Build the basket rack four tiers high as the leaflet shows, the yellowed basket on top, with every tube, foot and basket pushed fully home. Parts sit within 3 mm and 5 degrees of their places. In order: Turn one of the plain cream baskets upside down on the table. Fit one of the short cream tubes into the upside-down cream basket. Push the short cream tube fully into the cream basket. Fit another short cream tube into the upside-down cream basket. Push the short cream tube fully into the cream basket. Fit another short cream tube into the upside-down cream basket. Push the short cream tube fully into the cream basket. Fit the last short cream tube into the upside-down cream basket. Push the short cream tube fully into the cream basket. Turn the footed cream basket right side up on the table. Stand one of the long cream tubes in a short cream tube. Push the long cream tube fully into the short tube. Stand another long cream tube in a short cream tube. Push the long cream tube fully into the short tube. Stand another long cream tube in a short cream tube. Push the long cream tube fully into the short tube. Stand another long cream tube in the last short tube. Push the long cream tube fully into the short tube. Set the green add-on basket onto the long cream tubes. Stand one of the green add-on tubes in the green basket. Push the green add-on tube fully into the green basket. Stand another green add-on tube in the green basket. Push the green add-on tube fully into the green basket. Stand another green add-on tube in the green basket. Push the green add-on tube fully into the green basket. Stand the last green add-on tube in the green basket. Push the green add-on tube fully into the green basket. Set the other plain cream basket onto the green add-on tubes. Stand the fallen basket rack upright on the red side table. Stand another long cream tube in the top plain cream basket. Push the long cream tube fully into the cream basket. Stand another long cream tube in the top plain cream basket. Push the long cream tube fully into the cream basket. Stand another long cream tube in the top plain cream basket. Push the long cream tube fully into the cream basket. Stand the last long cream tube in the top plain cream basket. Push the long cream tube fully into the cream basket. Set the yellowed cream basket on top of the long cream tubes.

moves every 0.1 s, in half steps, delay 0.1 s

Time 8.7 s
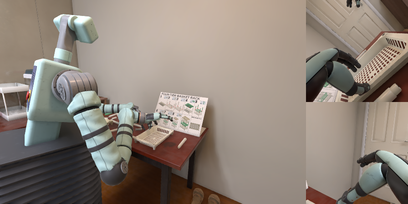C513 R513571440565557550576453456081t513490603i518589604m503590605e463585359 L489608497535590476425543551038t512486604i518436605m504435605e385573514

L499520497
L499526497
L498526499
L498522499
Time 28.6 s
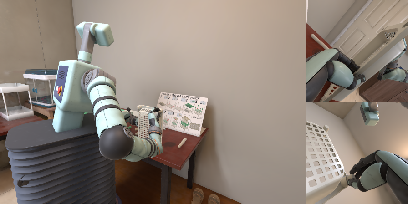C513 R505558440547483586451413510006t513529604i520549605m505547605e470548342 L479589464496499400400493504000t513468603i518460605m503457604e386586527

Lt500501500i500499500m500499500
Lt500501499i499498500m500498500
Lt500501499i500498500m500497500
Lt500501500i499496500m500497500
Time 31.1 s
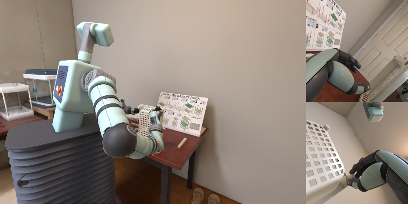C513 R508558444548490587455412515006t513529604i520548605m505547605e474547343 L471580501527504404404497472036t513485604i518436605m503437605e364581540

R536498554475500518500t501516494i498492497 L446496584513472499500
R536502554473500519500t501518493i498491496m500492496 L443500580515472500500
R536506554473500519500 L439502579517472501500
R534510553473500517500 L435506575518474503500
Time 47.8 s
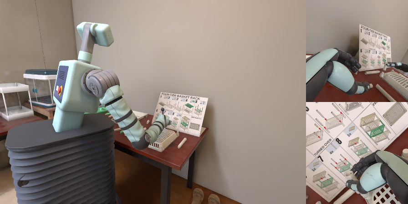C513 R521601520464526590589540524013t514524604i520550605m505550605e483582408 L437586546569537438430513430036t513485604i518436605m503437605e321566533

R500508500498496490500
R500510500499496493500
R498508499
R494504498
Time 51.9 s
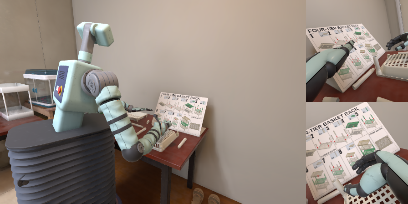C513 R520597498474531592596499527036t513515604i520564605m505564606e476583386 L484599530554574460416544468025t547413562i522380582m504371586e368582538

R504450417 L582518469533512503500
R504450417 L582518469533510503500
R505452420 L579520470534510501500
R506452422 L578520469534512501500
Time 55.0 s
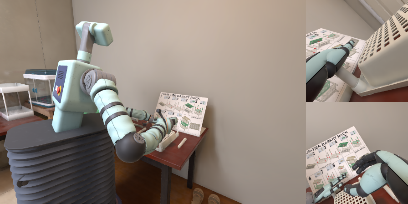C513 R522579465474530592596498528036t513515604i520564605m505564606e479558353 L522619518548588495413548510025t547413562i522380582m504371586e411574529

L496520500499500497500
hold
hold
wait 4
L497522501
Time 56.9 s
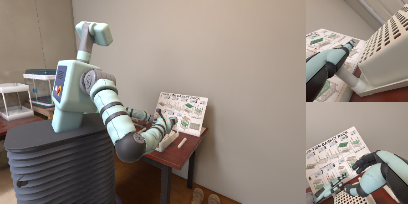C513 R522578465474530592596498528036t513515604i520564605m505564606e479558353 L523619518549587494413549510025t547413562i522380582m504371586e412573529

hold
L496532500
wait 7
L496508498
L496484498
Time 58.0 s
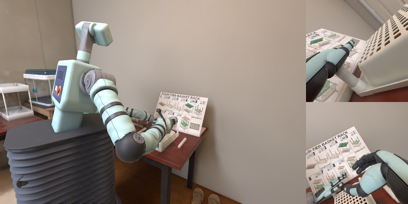C513 R522578465474530592596498528036t513515604i520564605m505564606e479558353 L522619518548588495413548510025t547413562i522380582m504371586e412573529

L499452497
L498422499
L494412498
L494414498
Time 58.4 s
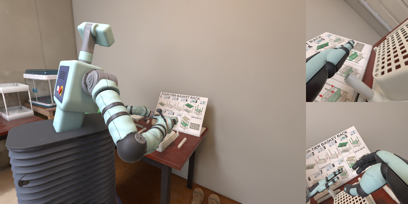C513 R523578465474530592596499528036t513515604i520564605m505564606e479558353 L523608518548587495413549510025t547413562i522380582m504371586e409575530

L498420499
L500426500e509480525
L498442499e509480525
L497460501
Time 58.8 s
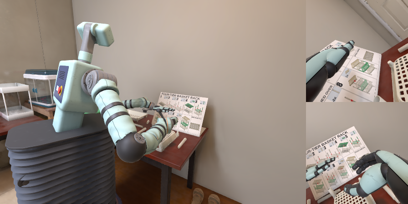C513 R523578465474530592596499528036t513515604i520564605m505564606e479558353 L523591518549587495413549510025t547413562i522380582m504371586e409573533

L497480501
hold
L498498499
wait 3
L496500500
hold
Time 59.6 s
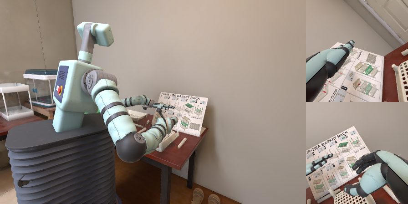C513 R523578465474530592596498528036t513515604i520564605m505564606e479558353 L523587518549587494413549510025t547413562i522380582m504371586e410572535

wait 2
Lt503501501i500501501
Lt516516510i499508508m500505505
Lt518540525i499515514m501514512
Lt499564537i498526519m502527516
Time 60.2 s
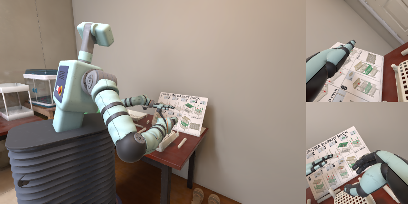C513 R523578465474530592596499528036t513515604i520564605m505564606e479558353 L522588518549587494413549510026t552416564i522382584m504372587e409572535

Lt464576533m502533514
Lt454561518i499513507m501524507
Lt465535504i500508503
Lt484518497i500504502
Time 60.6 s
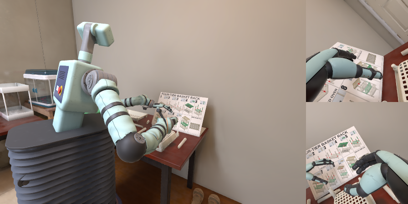C513 R523578465474530592596499528036t513515604i520564605m505564606e479558353 L522588518549587494413549510074t534493606i520406602m506406605e409572535

Lt492508498
L494500504501500503500t493496500i500510502m500505500
L483504519504500506500t495488500i500516501m500510500
L470508535509500510500t497486500m500513500
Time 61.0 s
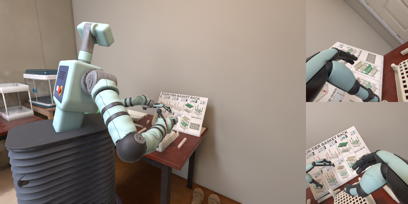C513 R523578465474530592596499528036t513515604i520564605m505564606e479558353 L522588518548588495413548510081t515509604i520413605m506411605e409572535

L454514553515502517500t499495500i500504500m500512500
L442520567517502522500t500496500i500502500m500505500
L440520572519500523500i500502500m500500501
L442520571518500525500t500492500i500505500m500501500
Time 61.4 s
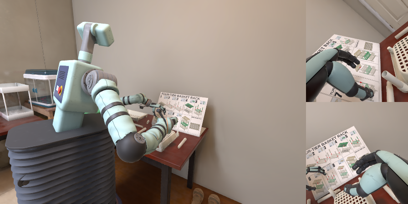C513 R522578465474530592596499528036t513515604i520564605m505564606e479558353 L513592529537593503408536515060t513497604i520425605m506425605e403570544

L441520571517502527500t500499500i500501500m500501500
L441522571517502527500m500503500
L443524570518500525500m500502500
L448526563514500523500
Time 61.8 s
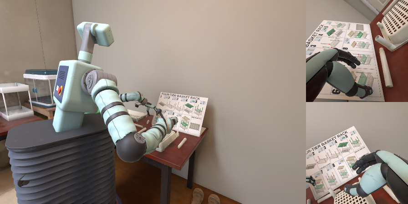C513 R523578465474530592596499528036t513515604i520564605m505564606e479558353 L499597545519597516403516519054t513493604i520428605m505425605e396565553

L459534548510500517500
L474538532508500512500
L487532516
L494520504501500503500
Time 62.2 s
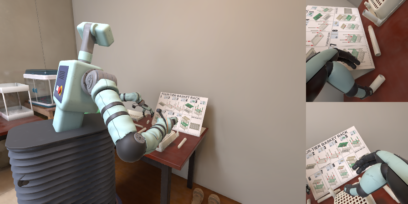C513 R522578465474530592596499528036t513515604i520564605m505564606e479558353 L490605557506597525402501520055t513494604i520427605m505427605e392563557

hold
hold
hold
hold
hold
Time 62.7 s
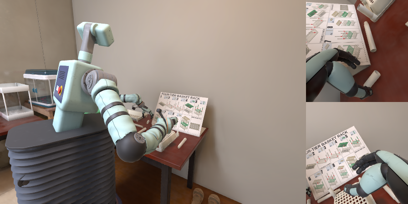C513 R522578465474530592596499528036t513515604i520564605m505564606e479558353 L489608557505597525402500520055t513494604i520427605m505427605e392564556

L500496500
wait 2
L498508499t500498500i500501500m500501500
L498520499t500494500i500505500m500505500
L498528499
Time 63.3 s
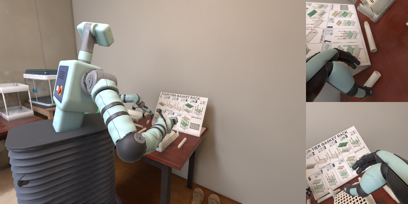C513 R522578465474530592596499528036t513515604i520564605m505564606e479558353 L490609557505597525402500520055t513494604i520427605m505427605e392564556

L498530499t500495500i500505500m500505500
L498528499t500496500i500505500m500505500
L498522499t500496500i500505500m500505500
L497514501t500496500i500505500m500505500
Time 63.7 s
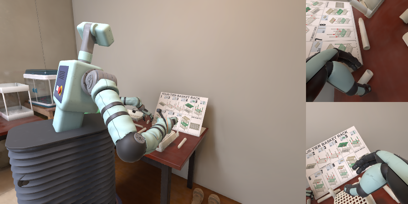C513 R522578465474530592596499528036t513515604i520564605m505564606e479558353 L490617557505597525402500520040t513487604i520434605m506434605e392567553

L497508501t500496500i500505500m500505500
Lt500496500i500505500m500505500
Lt500496500i500505500m500505500
Lt500496500i500505500m500505500
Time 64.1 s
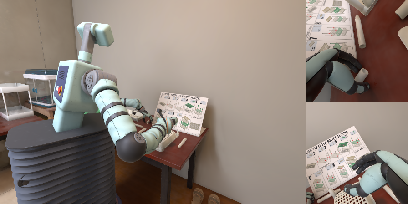C513 R522578465474530592596499528036t513515604i520564605m505564606e479558353 L490619557505597525402500520031t513483604i520440605m506440605e392567553

Lt500496500i500505500m500505500
Lt500496500i500505500m500505500
Lt500496500i500505500m500505500
Lt500496500i500505500m500505500
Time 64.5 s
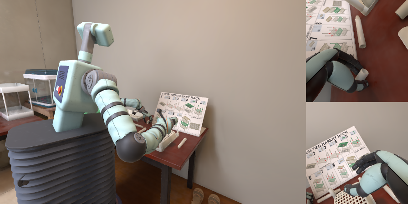C513 R522578465474530592596499528036t513515604i520564605m505564606e479558353 L490619557505597525402500520020t513479604i520446605m506446605e392567553

Lt500496500i500505500m500505500
L498490499t499500500i500506500m500506500
L498482499t500496499i499502499m500502499
L498468499t501489497i499503498m499503497
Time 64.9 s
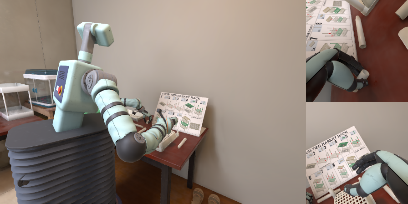C513 R522578465474530592596499528036t513515604i520564605m505564606e479558353 L490618557505597525402500520014t513477605i520451606m506451606e392567553

L498458499t502482495i499504498m499504497
L497456501i499506498m499506497
L498460499i499508497m500507497
L498476499t501486496
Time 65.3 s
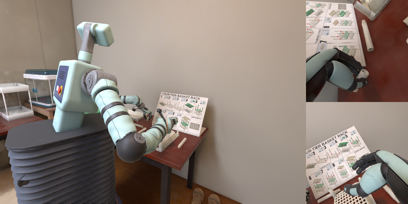C513 R522578465474530592596499528036t513515604i520564605m505564606e479558353 L490610557505597525402500520012t513475604i520450606m505450605e392565555

hold
hold
L498494490494504498500
L497492481487506495500
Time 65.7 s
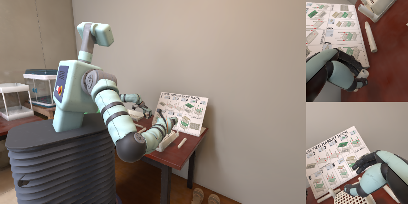C513 R522578465474530592596499528036t513515604i520564605m505564606e479558353 L490608557505597525402500520012t513475604i521451605m506451605e392564556

L494492472478508491500
L494492463470510490500
L495490459467512491500
L495490459467512491500
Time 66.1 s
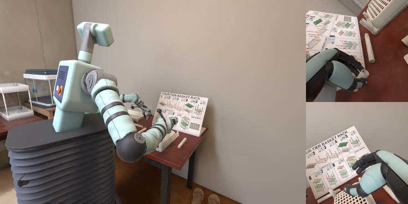C513 R522578465474530592596499528036t513515604i520564605m505564606e479558353 L489607551512599509404509525012t513475604i521451605m506451605e389564556

L493492458466510493500
L493492458465508496500
L496490457464508498500
L496490457466506499500
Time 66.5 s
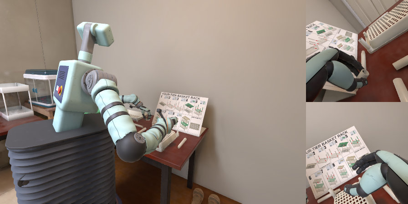C513 R522578465474530592596499528036t513515604i520564605m505564606e479558353 L489605541517597483407521529012t513475604i521451605m506451605e387566556

L497490455465506501500
L497492455465504501500
L497492455464502503500
L495492455465502507500
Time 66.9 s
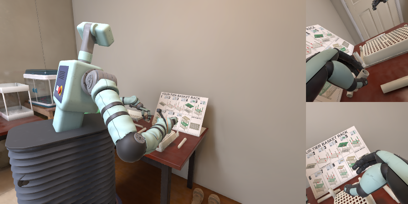C513 R522578465474530592596499528036t513515604i520564605m505564606e479558353 L489603530515589457408529526012t513475604i521451605m506451605e388569553

L496492453466502510500
L498492454466500510500
L496492451467498512500
L496492453469496513500
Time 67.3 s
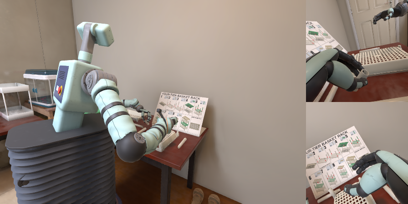C513 R522578465474530592596499528036t513515604i520564605m505564606e479558353 L488602519510575435406529519012t513475604i521451605m506451605e390572549

L496492451468494515500
L496492451469492517500
L495492450471492518500t502485495
L495492450473490519500
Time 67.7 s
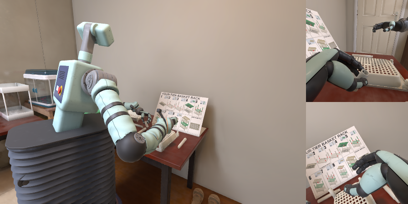C513 R522578465474530592596499528036t513515604i520564605m505564606e479558353 L488600508505558419402520508012t513475604i521451605m506451605e390575545

L496492451475488520500
L496492451476486521500
L495492450478486521500
L493490449480484522500
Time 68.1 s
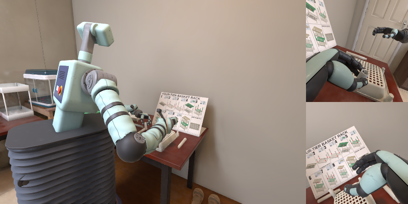C513 R522578465474530592596499528036t513515604i520564605m505564606e479558353 L487598496505542409400506497012t513475604i521451605m506451605e389577542

L494490452482482523500
L494492452484480524500
L494492452486480524500
L492492451486480524500
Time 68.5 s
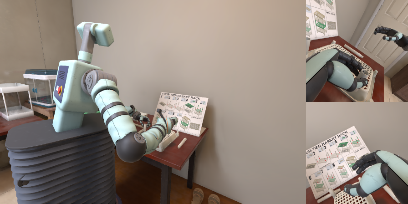C513 R522578465474530592596499528036t513515604i520564605m505564606e479558353 L487597485512530405402486484012t513475604i521451605m506451605e387578542

L493494454489480521500
L495500461492480518500
L494512472494484515500
L497520481495490511500
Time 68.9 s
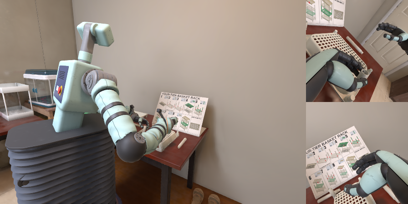C513 R523578465474530592596499528036t513515604i520564605m505564606e479558353 L486596475521524405409469471012t513475604i521451605m506451605e386582536

L498518488498494506500
L498514495
L496506498
L497498501502500501500
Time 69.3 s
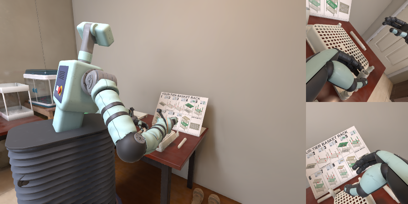C513 R523579465474530592596499528036t513515604i520564605m505564606e479558353 L486601472525524406413463467012t513475604i521451605m506451605e385585531

L497496501
hold
L498500499498498499500
L497506501493496497500
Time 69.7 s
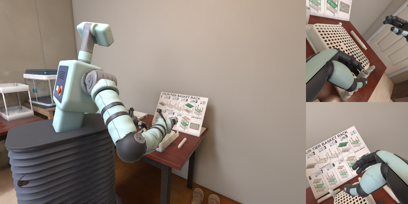C513 R522578465474530592596499528036t513515604i520564605m505564606e479558353 L486601472525524406413463467012t513475604i521451605m506451605e384585531

L496512500487496495500
L496512500491496496500
L497508501
L496504498
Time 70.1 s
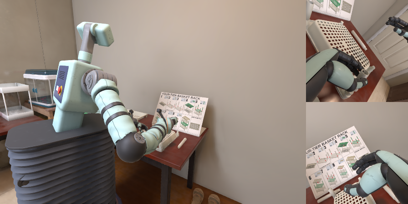C513 R522578465474530592596499528036t513515604i520564605m505564606e479558353 L486603472528518406413463467012t513475604i521451605m506451605e383585530

L493502497
L491500496
L490498498502500496500
L488496497505500487500
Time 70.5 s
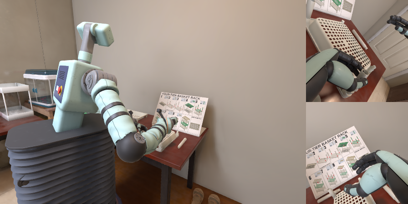C513 R522578465474530592596499528036t513515604i520564605m505564606e479558353 L485605472529517406413463467012t514475604i521451605m506451605e382586529

L486496497510500476500
L485496494511500468500
L485498494511500468500
L487500495511502472500
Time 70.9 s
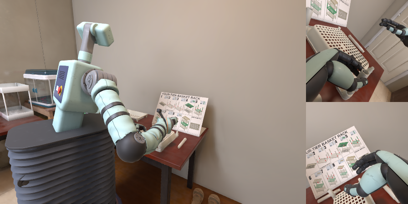C513 R522578465474530592596499528036t513515604i520564605m505564606e479558353 L483604471532518407409480465012t514475604i521451605m506451605e379586530

L489502495510502476500
L492504499505500483500
L496504500504500491500
hold
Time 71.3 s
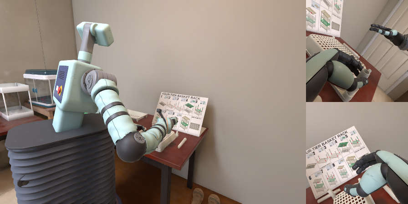C513 R522578465474530592596499528036t513515604i520564605m505564606e479558353 L481604470535518408407499464012t515475604i521450605m506451605e380583535

hold
L498488506504502502500
L502474512507504503500
L508462518513506505500
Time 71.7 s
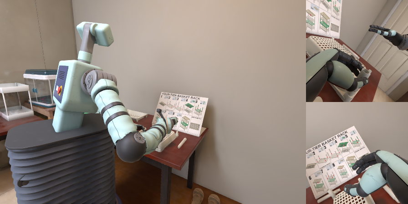C513 R522579465474530592596499528036t513515604i520564605m505564606e479558353 L481604471534520408406501465012t515475604i521450605m506451605e380583536

L508456527520510508500
L511460535525510513500
L514468538529510514500
L514476538529510514500
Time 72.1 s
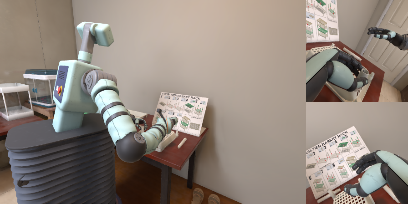C513 R522578465474530592596499528036t513515604i520564605m505564606e479558353 L483597477527535410404499471012t514475604i521450605m506451605e381582537

L514480540531508515500
L514482540533506514500
L514486540533506514500
L514488538531504515500
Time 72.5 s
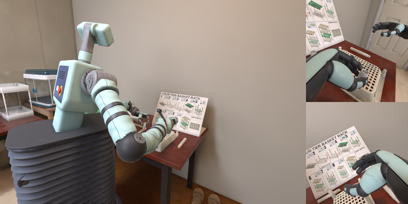C513 R523578465474530592596499528036t513515604i520564605m505564606e479558353 L486594486516558420403494476012t514475604i521450605m506451605e389574546

L514490538533502516500
L513492538533500516500
L513494536533498514500
L513498536533496514500
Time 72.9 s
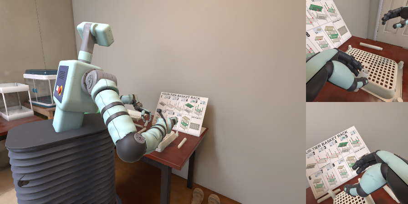C513 R523578465474530592596499528036t513515604i520564605m505564606e479558353 L489593495507577436404488476012t514475604i521450605m506451605e398565552

L513500536533496514500t499486495
L513502536532494511500
L511506535532494511500
L511508535532492511500
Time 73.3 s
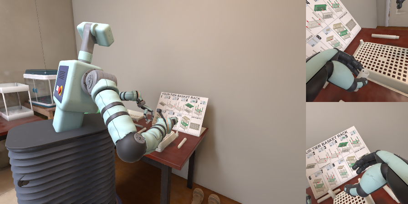C513 R523578465474530592596499528036t513515604i520564605m505564606e479558353 L493594504500591457406486469012t513475604i521451605m506451605e406558554

L511510535532490511500
L511512535533490509500
L512514533535490510500
L512516533534488507500
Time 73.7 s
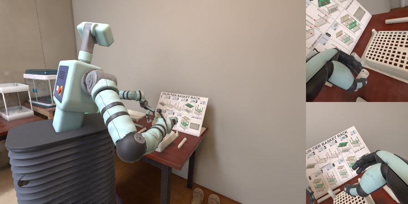C513 R523578465474530592596499528036t513515604i520564605m505564606e479558353 L495597513494598481410486459012t513475604i521451605m506451605e413554552

L512518533532486507500
L510522532532488507500
L509528530528488505500
L508534523524490504500
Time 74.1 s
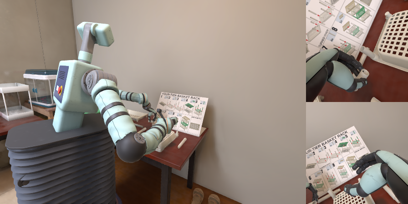C513 R523578465474530592596499528036t513515604i520564605m505564606e479558353 L498602521488599504415492448012t513475604i521451605m506451605e420553547

L504540517519494501500t502485496
L502542510511496500500
L500540504504498500500e507508483
L497534501e505506487
